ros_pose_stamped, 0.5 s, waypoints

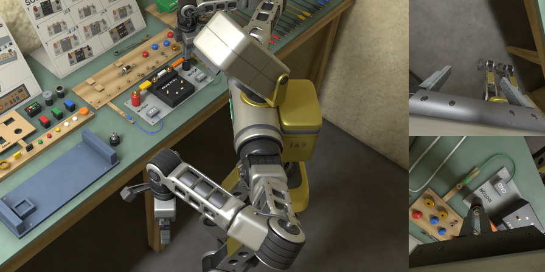R 217 -481 935, 1 0 -100, -33 95 0, 12. L 293 312 1115, 0 0 -100, 0 -100 0, 110. Base. Camera 277 1031 2279, -6 -64 -76, -100 5 4
right_pose: {position: {x: 0.2171, y: -0.4811, z: 0.9353}, orientation: {x: -0.165, y: 0.986, z: -0.002, w: 0.003}}
right_gripper: {position: 0.0121}
left_pose: {position: {x: 0.2926, y: 0.3118, z: 1.1153}, orientation: {x: 1.000, y: 0.000, z: 0.000, w: 0.000}}
left_gripper: {position: 0.1100}
base: {forward: 0.0000, left: 0.0000, turn_left: 0.000}

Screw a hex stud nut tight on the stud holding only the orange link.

right_pose: {position: {x: 0.2171, y: -0.4811, z: 0.9358}, orientation: {x: -0.165, y: 0.986, z: -0.002, w: 0.003}}
right_gripper: {position: 0.0110}
left_pose: {position: {x: 0.2926, y: 0.3118, z: 1.1151}, orientation: {x: 1.000, y: 0.000, z: 0.000, w: 0.000}}
